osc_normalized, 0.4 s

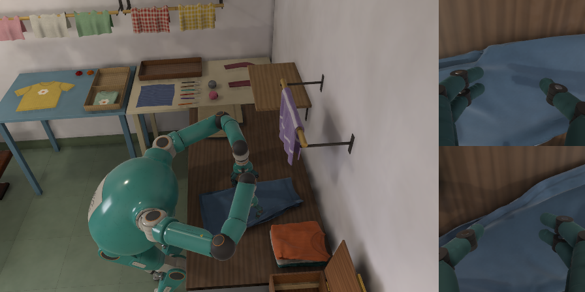R 487 -131 844, 0 -1 -100, -100 3 0, 70, tips 0 -44 146, 12 43 147, -12 42 147. L 498 68 852, 10 2 -100, 99 -4 10, 70, tips 0 44 146, 12 -43 147, -12 -43 147. Base. Camera 386 -1122 2170, 0 74 -67, 100 -4 -5

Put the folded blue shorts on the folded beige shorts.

[0.050, 0.080, -0.045, 0.009, -0.005, 0.185, -0.11, 0.000, 0.000, 0.000, 0.000, 0.000, 0.000, 0.000, 0.000, 0.000, -0.108, 0.018, -0.068, -0.037, 0.118, 0.188, -0.12, 0.000, 0.000, 0.000, 0.000, 0.000, 0.000, 0.000, 0.000, 0.000, 0.000, 0.000, 0.000]
